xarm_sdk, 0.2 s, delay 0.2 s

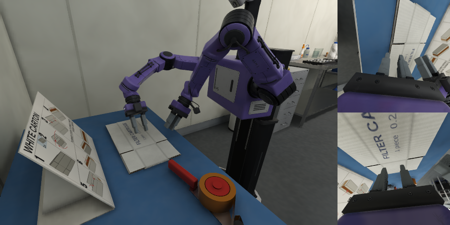R 567 56 75, -14 56 -82, -97 -24 0, 36. L 429 42 64, 56 13 -82, 79 19 58, 24. Base. Camera 640 736 473, -26 -87 -42, -96 28 1
right.set_servo_cartesian([566.8, 55.5, 74.9, 179.7, 35.0, -76.5])
right.set_gripper_position(322)
left.set_servo_cartesian([428.8, 42.0, 63.9, 144.8, 0.1, 103.6])
left.set_gripper_position(213)
base.move(0.0, 0.0, 0.0)

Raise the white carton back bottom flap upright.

right.set_servo_cartesian([566.5, 55.7, 75.4, 179.7, 35.0, -76.5])
left.set_servo_cartesian([429.4, 42.9, 59.2, 144.8, 0.2, 103.8])
